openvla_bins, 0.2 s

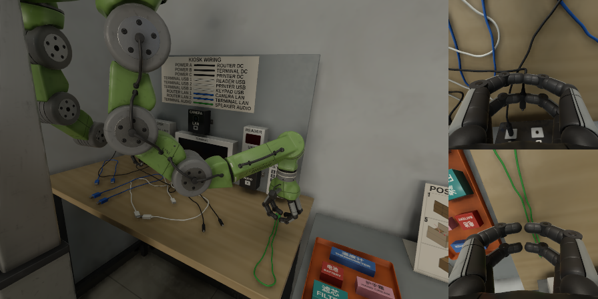R 187 229 733, -3 95 32, -77 -23 59, 3, tips 19 -9 131, 18 10 130, -18 9 131, -18 -9 130. L -445 85 1186, -5 96 28, -80 -21 56, 0, tips 18 5 130, 18 -5 130, -18 -10 130, -18 10 130. Base. Camera 1336, 6 -96 -28

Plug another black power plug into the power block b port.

128 128 128 128 128 128 5 128 128 128 128 128 128 128 128 128 128 128 128 130 121 152 130 110 124 0 128 128 128 128 128 128 128 128 128 128 128 128 128 128 128
